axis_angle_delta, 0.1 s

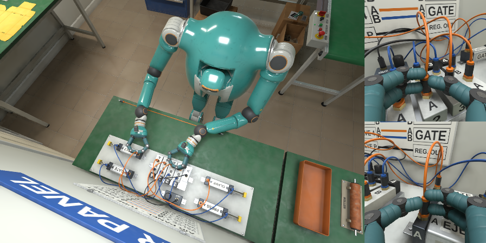R 571 -260 80, 94 33 -8, 34 -93 13, 4, tips 0 -12 130, 12 7 131, -12 10 131. L 565 -62 80, 94 -33 -11, -34 -93 -15, 4, tips 0 12 130, 12 -7 131, -12 -11 131. Base. Camera 651 75 955, -35 -19 -92, -36 93 -5

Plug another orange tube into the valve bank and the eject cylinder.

right position: 0.0 0.1 -0.3; rotation: -0.01 1.00 0.05 0.6; gripper: 1.3; thumb: 0.0 -0.6 -0.1; index: 0.0 1.0 -0.1; middle: 0.0 0.7 -0.1
left position: 0.0 0.0 -0.2; rotation: 0.41 0.88 -0.21 0.1; gripper: 1.3; thumb: 0.0 0.6 -0.1; index: 0.0 -1.0 -0.1; middle: 0.0 -0.6 -0.2
base: 0.0 0.0 0.0
